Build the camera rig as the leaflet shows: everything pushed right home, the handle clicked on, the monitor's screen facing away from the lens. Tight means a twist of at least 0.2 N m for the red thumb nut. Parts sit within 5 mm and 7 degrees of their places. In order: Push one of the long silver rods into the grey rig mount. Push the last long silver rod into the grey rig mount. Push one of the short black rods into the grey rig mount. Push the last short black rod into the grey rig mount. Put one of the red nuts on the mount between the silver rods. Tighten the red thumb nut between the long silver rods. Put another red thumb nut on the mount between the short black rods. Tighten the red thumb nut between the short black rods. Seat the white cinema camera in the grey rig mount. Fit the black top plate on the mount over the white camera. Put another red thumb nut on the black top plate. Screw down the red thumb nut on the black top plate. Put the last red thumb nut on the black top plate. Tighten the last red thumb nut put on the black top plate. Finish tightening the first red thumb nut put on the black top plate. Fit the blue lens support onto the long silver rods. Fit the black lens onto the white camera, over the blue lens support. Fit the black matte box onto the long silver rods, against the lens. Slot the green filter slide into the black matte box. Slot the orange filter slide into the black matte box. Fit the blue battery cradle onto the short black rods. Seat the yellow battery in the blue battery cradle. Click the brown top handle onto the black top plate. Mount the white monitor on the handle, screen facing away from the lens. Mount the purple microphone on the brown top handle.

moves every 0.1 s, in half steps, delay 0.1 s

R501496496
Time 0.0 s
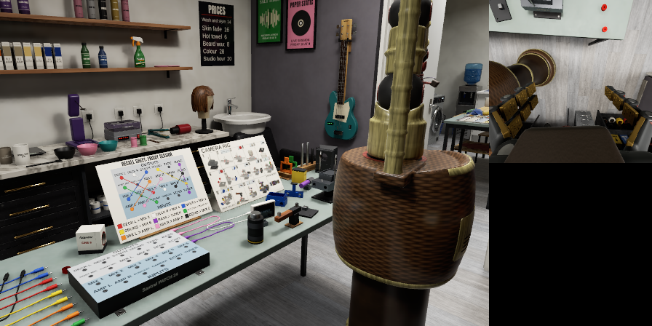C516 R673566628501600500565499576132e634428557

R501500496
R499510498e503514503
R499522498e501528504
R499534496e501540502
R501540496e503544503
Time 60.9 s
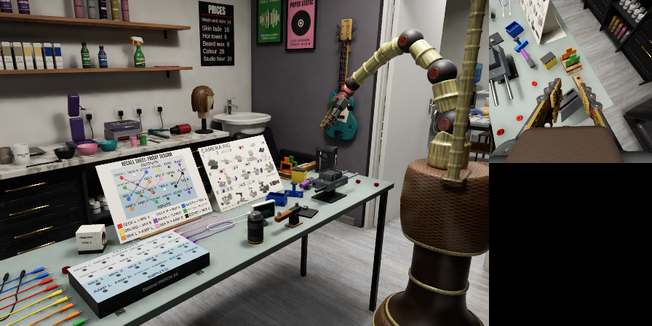C516 R614594761442579481467499594038e694485695

R525566574497502505500
R525566574
R522562571
R517558560
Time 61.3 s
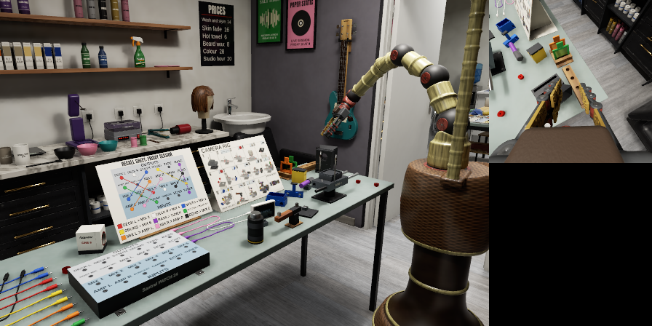C516 R619607776439576479468500595038e694496707

R509554545
R499542527
R491532513
R488520501
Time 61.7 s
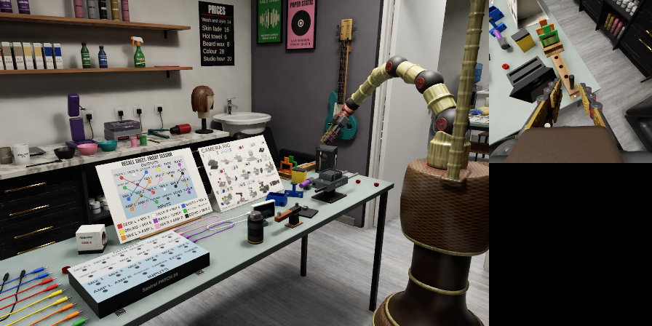C516 R622620787439576479468500595038e693509717

R491510496
R496502495
Re492502515
hold
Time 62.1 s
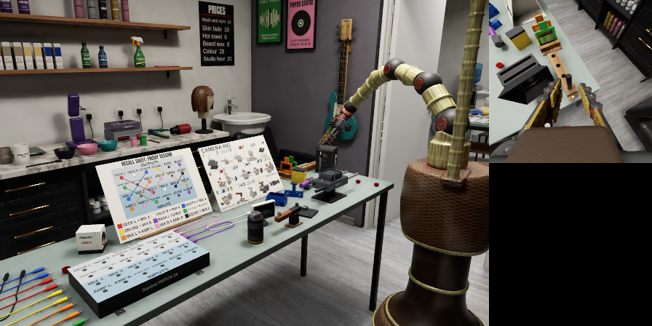C516 R620623787439576479468500595038e692511718

Re492504515
hold
hold
R498494494
R496494493
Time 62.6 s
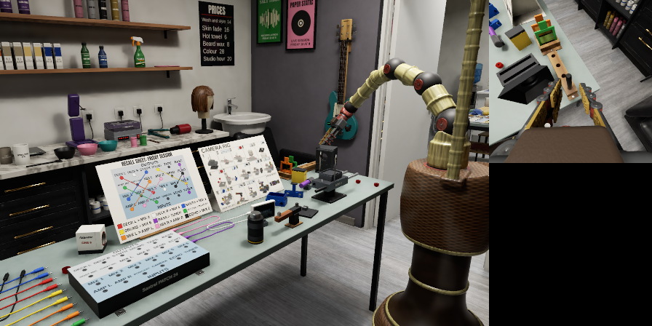C516 R620623787439576480468500595038e692511718

Re491504513
hold
hold
hold
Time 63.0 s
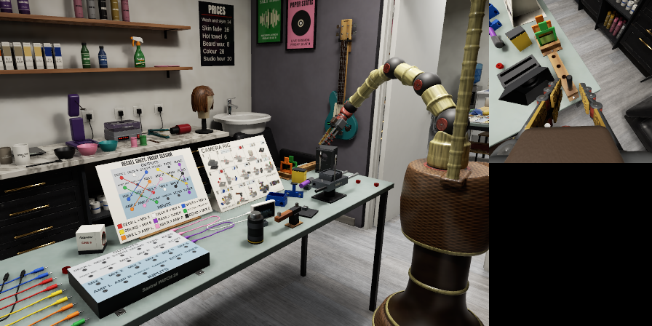C516 R619623787439577480468500595038e691510718

R498502494
R493508491
R486518487
R480526487499500498500
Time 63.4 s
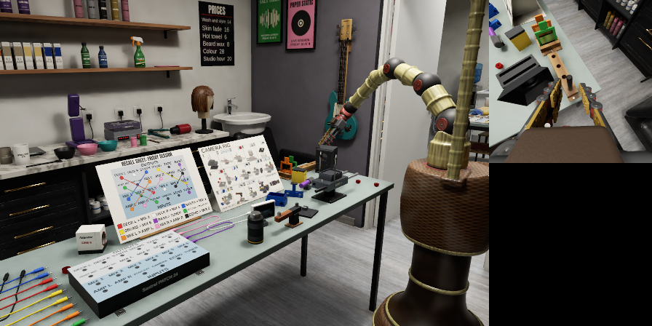C516 R619624786439576480468500595038e691510718

R473534487
R471534487
R476528488
R483518490
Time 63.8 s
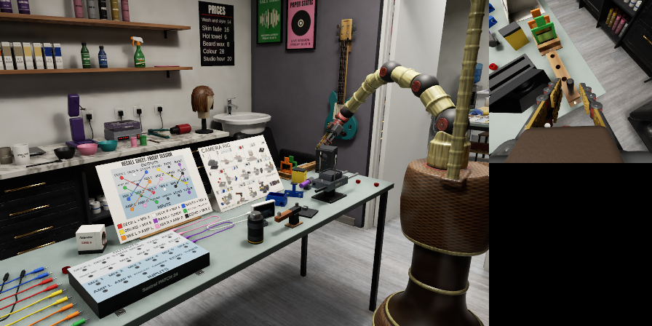C516 R613632784440577479468501595038e687515719

R490508493
R494504493
hold
hold
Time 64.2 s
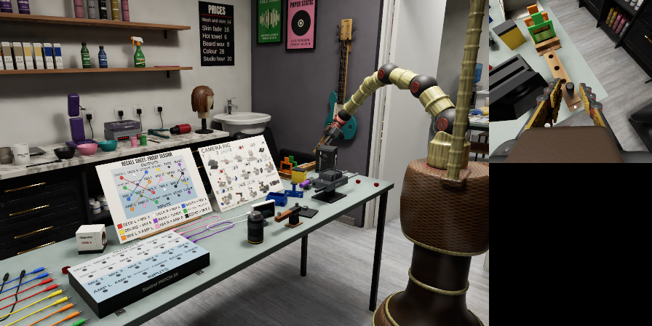C516 R610635783440577479468500595038e685517720

R499496498500500500469
hold
hold
hold
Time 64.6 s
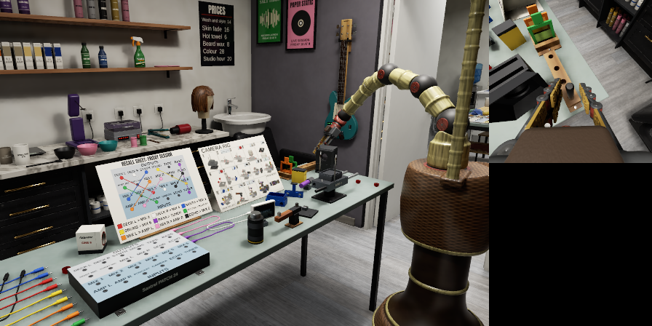C516 R610635783440577479468501595038e685517720

hold
hold
hold
hold
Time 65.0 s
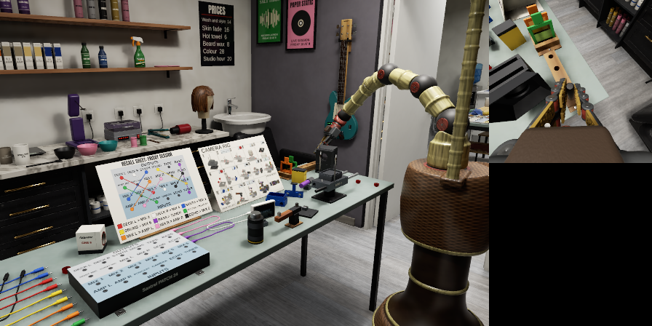C516 R610635783440577479468501595015e685517720

hold
hold
hold
hold
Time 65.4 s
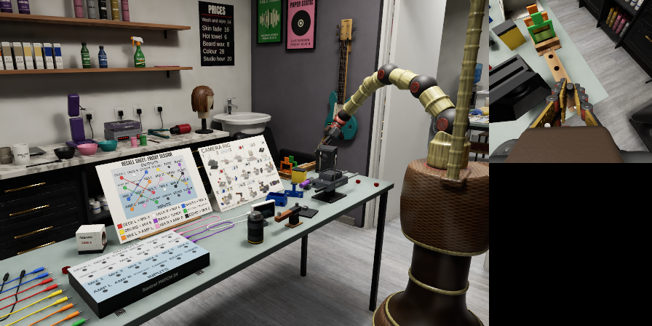C516 R610635783440577479468501595014e685517720

R501490496
R501482496
R501470498
R501462498
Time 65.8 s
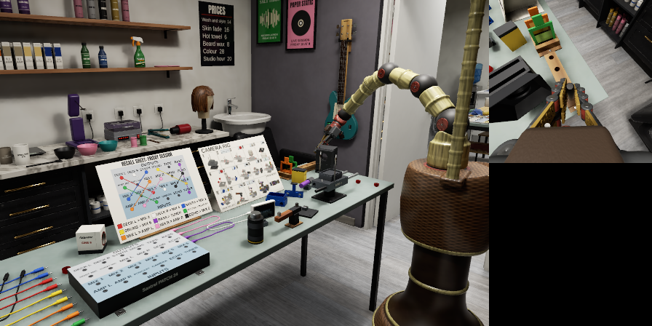C516 R610634783440577479468501595014e685516719

R501452498
R499448496
R490446493503498497500
R476448488505498495500
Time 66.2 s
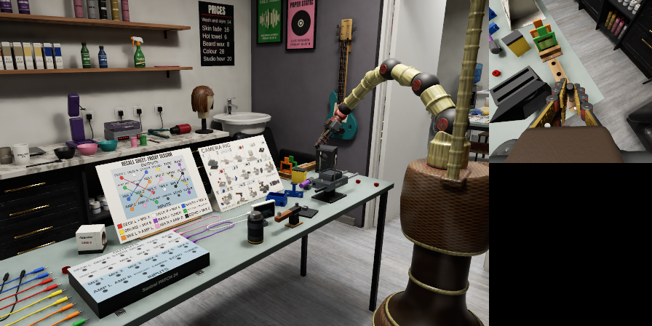C516 R610624783440577479468500595014e686511717

R457454479510498491500
R442460471513498488500
R426466461516498483500
R420468454517496481500
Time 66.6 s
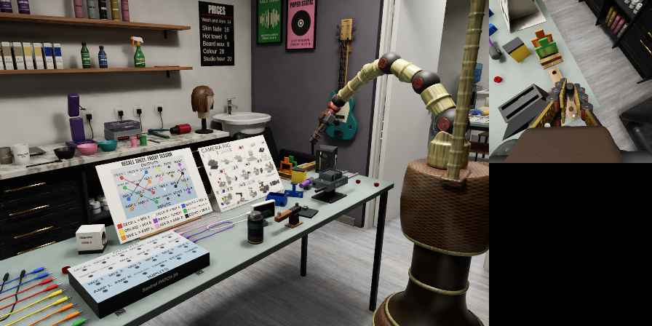C516 R597614777448584486466494594014e679502707

R428474444519496480500
R439480432519496480500
R452486418519496480500
R459492408519496480500
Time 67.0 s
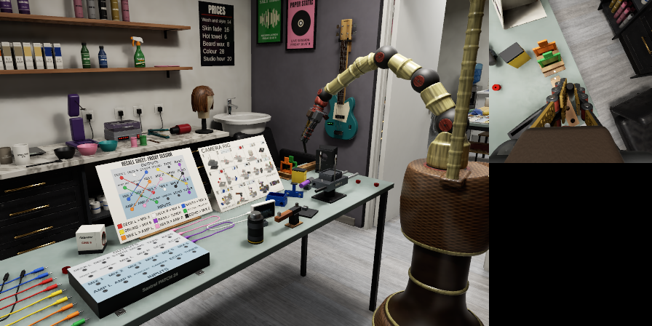C516 R583611763462592497461487591014e669495694

R464496402517496479500
R468498401516496477500
R468498403516496477500
R470498402514496477500
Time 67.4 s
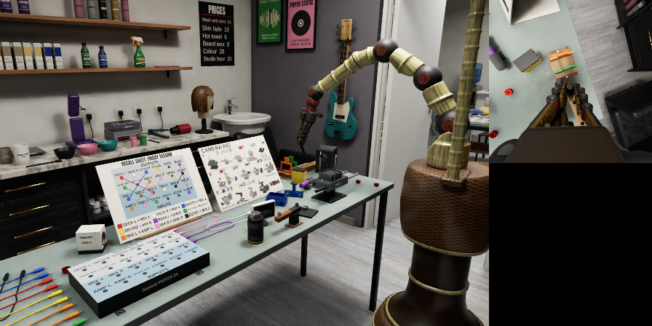C516 R576611744475597508457482588014e664490682

R469496405515496479500
R471498404514494477500
R471496404514494477500
R469496405514496477500
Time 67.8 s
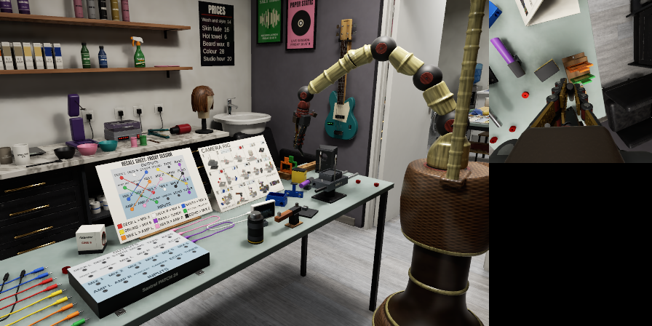C516 R568611723491598519450479584014e656488668

R469496405514496477500
R468496403514496477500
R468494403512496476500
R470496402512496476500
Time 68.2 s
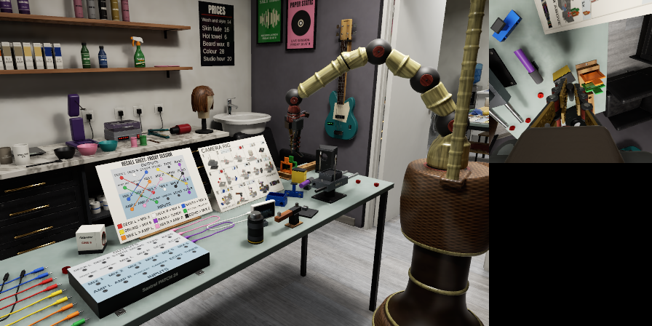C516 R560610701507595529444480580014e646492655

R471496404512496476500
R469496405512496476500
R468494403510496476500
R470498402510496476500
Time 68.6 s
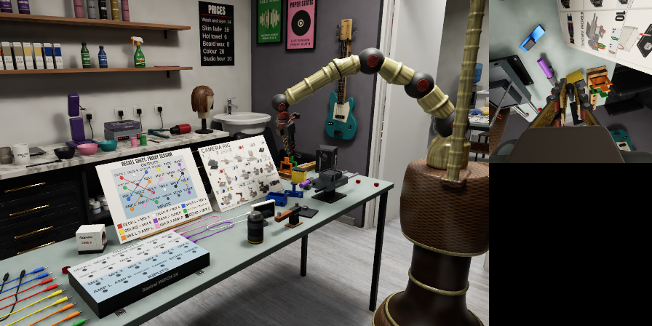C516 R553610680524589538438483577014e634501643

R470498402509496474500
R471500404509498474500
R478508409509498474500
R490520413509496474500
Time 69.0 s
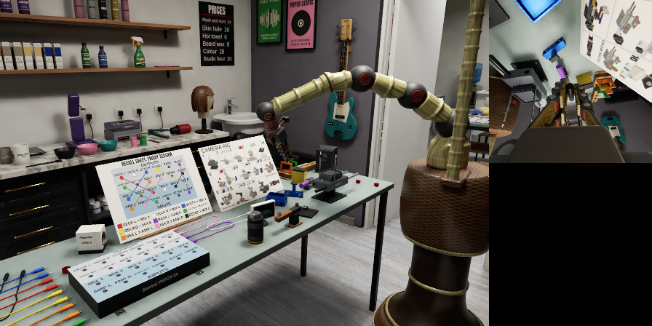C516 R546610659539580546434490574014e622519630

R502536418509496474500
R513550423508498477500
R523564429507500481500
R529568434504500486500
